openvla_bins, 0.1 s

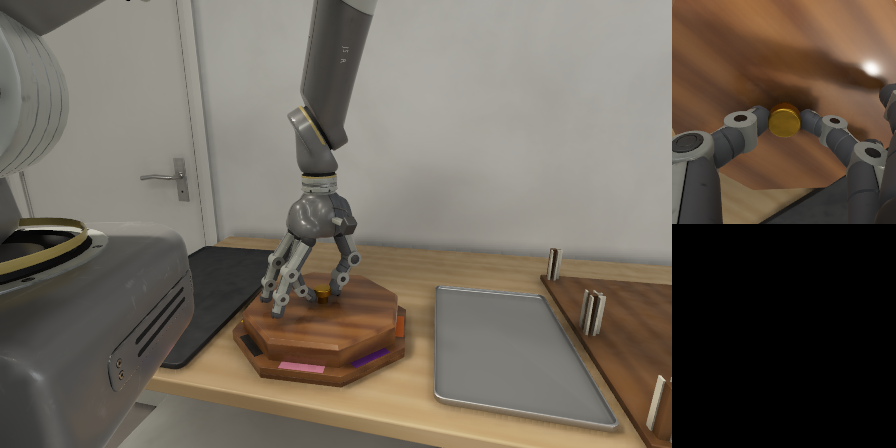R -24 114 667, 2 96 27, -89 14 -44, 25, tips 0 -25 175, 30 95 176, 0 24 178, -30 95 176. Base. Camera 1193, -2 -96 -27

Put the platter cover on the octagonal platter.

128 128 128 128 128 128 54 128 126 128 128 128 128 128 131 128 128 128 128 128 128 128
